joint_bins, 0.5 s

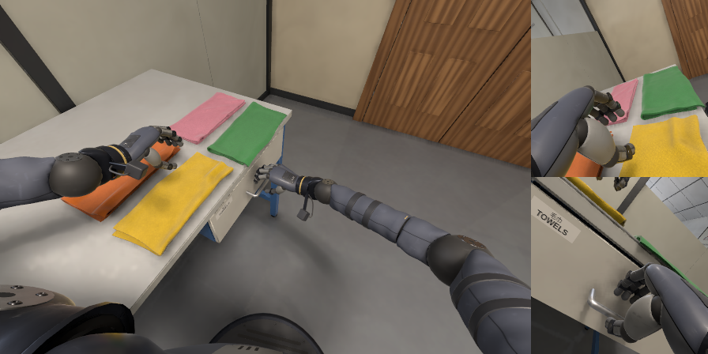R joints 53 17 -83 66 -21 21 74, 566 120 695, 18 62 -77, 22 73 64, 36, tips 15 22 124, 21 72 125, 4 73 125, -12 73 121, -28 75 110. L joints 21 103 -43 137 0 -32 110, 470 329 894, 47 -20 -86, -88 -8 -47, 44, tips 15 -17 124, 21 -76 125, 4 -77 125, -13 -77 121, -28 -79 109. Torso joints 572. Base. Head 12 50. Camera 126 17 1280, 63 13 -77, 21 -98 0

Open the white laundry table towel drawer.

124 124 131 120 128 132 123 95 128 128 128 128 128 128 128 128 128 128 128 128 128 128 128 128 128 128 128 128 128 128 118 128 128 128 128 128 128 128 128 128 128 128 128 128 128 128 128 128 128 128 128 128
